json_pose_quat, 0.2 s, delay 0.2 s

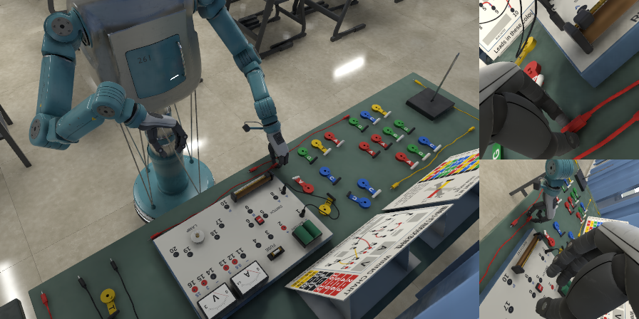R 489 -154 302, 34 -3 -94, 9 100 0, 26, tips 15 27 124, 24 67 126, 6 67 125. L 537 230 15, 1 0 -100, -100 0 -1, 2, tips 15 -34 124, 16 -59 126, 6 -43 75. Base. Camera 1113 -382 1026, -51 39 -77, 59 81 1
{"right": {"position": [0.489, -0.154, 0.302], "rotation": [0.173, 0.043, 0.984, -0.005], "gripper": 0.026, "thumb": [0.015, 0.027, 0.124], "index": [0.024, 0.067, 0.126], "middle": [0.006, 0.067, 0.125]}, "left": {"position": [0.537, 0.230, 0.015], "rotation": [0.004, -0.708, 0.706, -0.005], "gripper": 0.002, "thumb": [0.015, -0.034, 0.124], "index": [0.016, -0.059, 0.126], "middle": [0.006, -0.043, 0.075]}, "base": [0.000, 0.000, 0.000]}

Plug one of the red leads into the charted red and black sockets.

{"right": {"position": [0.490, -0.154, 0.302], "thumb": [0.015, 0.026, 0.124], "index": [0.023, 0.067, 0.126]}, "left": {"position": [0.534, 0.231, 0.008], "rotation": [0.001, -0.708, 0.706, 0.000], "gripper": 0.000, "thumb": [0.015, -0.039, 0.123], "index": [0.017, -0.053, 0.124], "middle": [0.006, -0.043, 0.072]}}
